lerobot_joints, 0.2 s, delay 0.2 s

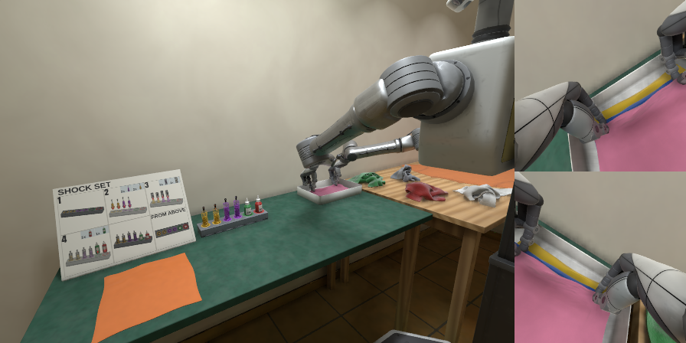R joints 48 37 -60 76 43 -58 53, 742 -215 35, -18 9 -98, 98 -1 -18, 0, tips 18 46 132, 19 57 134, 7 48 67, -11 47 60. L joints 61 12 -72 59 40 -59 68, 745 -40 36, -18 -9 -98, -98 2 18, 0, tips 17 -40 134, 19 -55 135, 7 -48 68, -11 -46 60. Torso joints 794. Base. Camera -235 786 482, 87 -43 -25, -45 -89 -6
{"right_j1.pos": 47.8, "right_j2.pos": 37.2, "right_j3.pos": -59.8, "right_j4.pos": 76.2, "right_j5.pos": 43.1, "right_j6.pos": -57.9, "right_j7.pos": 53.5, "right_grip.pos": 0, "right_thumb_x.pos": 17.9, "right_thumb_y.pos": 45.5, "right_thumb_z.pos": 132.3, "right_index_x.pos": 18.6, "right_index_y.pos": 57.3, "right_index_z.pos": 133.9, "right_middle_x.pos": 6.7, "right_middle_y.pos": 48.3, "right_middle_z.pos": 67.5, "right_ring_x.pos": -10.6, "right_ring_y.pos": 46.7, "right_ring_z.pos": 60.4, "left_j1.pos": 60.7, "left_j2.pos": 11.8, "left_j3.pos": -71.9, "left_j4.pos": 58.8, "left_j5.pos": 40.0, "left_j6.pos": -59.4, "left_j7.pos": 68.4, "left_grip.pos": 0, "left_thumb_x.pos": 16.8, "left_thumb_y.pos": -40.1, "left_thumb_z.pos": 134.3, "left_index_x.pos": 18.6, "left_index_y.pos": -55.0, "left_index_z.pos": 134.5, "left_middle_x.pos": 7.3, "left_middle_y.pos": -48.4, "left_middle_z.pos": 67.5, "left_ring_x.pos": -10.8, "left_ring_y.pos": -46.2, "left_ring_z.pos": 60.1, "t1.pos": 793.6, "forward.pos": 0.0, "left.pos": 0.0, "turn_left.pos": 0.0}

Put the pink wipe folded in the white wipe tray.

{"right_j1.pos": 47.8, "right_j2.pos": 36.8, "right_j3.pos": -59.7, "right_j4.pos": 75.3, "right_j5.pos": 43.0, "right_j6.pos": -57.0, "right_j7.pos": 53.2, "right_grip.pos": 0, "right_thumb_x.pos": 19.8, "right_thumb_y.pos": 66.8, "right_thumb_z.pos": 122.3, "right_index_x.pos": 22.2, "right_index_y.pos": 34.9, "right_index_z.pos": 122.6, "right_middle_x.pos": 6.7, "right_middle_y.pos": 48.4, "right_middle_z.pos": 67.9, "right_ring_x.pos": -10.6, "right_ring_y.pos": 46.1, "right_ring_z.pos": 60.4, "left_j1.pos": 60.8, "left_j2.pos": 11.3, "left_j3.pos": -72.0, "left_j4.pos": 57.5, "left_j5.pos": 40.0, "left_j6.pos": -58.7, "left_j7.pos": 68.0, "left_grip.pos": 0, "left_thumb_x.pos": 19.8, "left_thumb_y.pos": -68.8, "left_thumb_z.pos": 122.0, "left_index_x.pos": 22.4, "left_index_y.pos": -30.0, "left_index_z.pos": 121.5, "left_middle_x.pos": 7.3, "left_middle_y.pos": -47.9, "left_middle_z.pos": 68.0, "left_ring_x.pos": -10.8, "left_ring_y.pos": -45.7, "left_ring_z.pos": 60.4, "t1.pos": 793.6, "forward.pos": 0.0, "left.pos": 0.2, "turn_left.pos": 0.0}
